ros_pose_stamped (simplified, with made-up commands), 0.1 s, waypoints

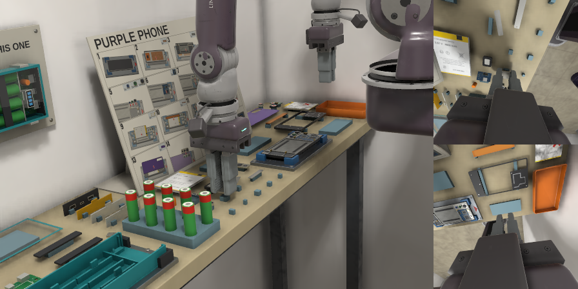R 371 -255 127, -1 0 -100, 0 -100 0, 12. L 367 221 29, 0 0 -100, -100 -1 0, 17. Base. Camera -137 954 394, 54 -78 -31, -83 -55 -7
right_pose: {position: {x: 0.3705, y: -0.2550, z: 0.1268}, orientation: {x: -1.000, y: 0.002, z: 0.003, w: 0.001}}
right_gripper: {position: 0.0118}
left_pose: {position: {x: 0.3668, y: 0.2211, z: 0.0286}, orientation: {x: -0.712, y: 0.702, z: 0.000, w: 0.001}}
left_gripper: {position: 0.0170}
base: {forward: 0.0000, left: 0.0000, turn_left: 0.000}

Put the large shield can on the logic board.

right_pose: {position: {x: 0.3703, y: -0.2561, z: 0.1265}, orientation: {x: -1.000, y: 0.009, z: 0.002, w: -0.002}}
left_pose: {position: {x: 0.3657, y: 0.2174, z: 0.0438}, orientation: {x: -0.710, y: 0.704, z: -0.001, w: 0.003}}
left_gripper: {position: 0.0102}
base: {forward: 0.0002, left: 0.0002, turn_left: 0.000}
